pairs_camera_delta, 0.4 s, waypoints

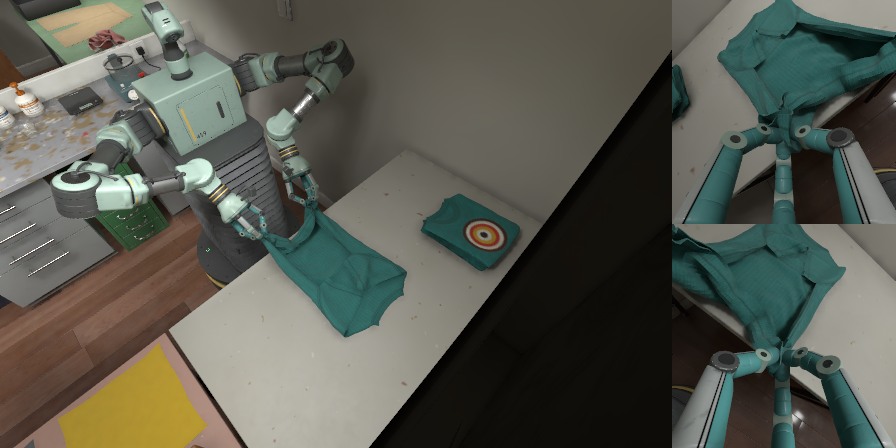R -222 34 1035, 65 71 28, -55 69 -48, 0, tips 0 -13 143, 4 2 143, -5 1 142. L -81 -67 1102, 39 91 15, -87 41 -28, 1, tips 0 12 144, 5 -5 141, -6 -4 141. Base. Camera 901, -6 -62 -78

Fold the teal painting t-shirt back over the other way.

R: position x=+2 y=-3 z=+9 rotation rx=-9.7 ry=-13.1 rz=-9.5 grip=+27 thumb thumb_x=+0 thumb_y=+22 thumb_z=-14 index index_x=-28 index_y=-16 index_z=-27 middle middle_x=+29 middle_y=-14 middle_z=-26 | L: position x=-2 y=+0 z=+7 rotation rx=+5.1 ry=+16.8 rz=+6.9 grip=+22 thumb thumb_x=+0 thumb_y=-23 thumb_z=-15 index index_x=-23 index_y=+16 index_z=-22 middle middle_x=+26 middle_y=+15 middle_z=-23 | base forward=+0 left=+0 turn_left=+0.0
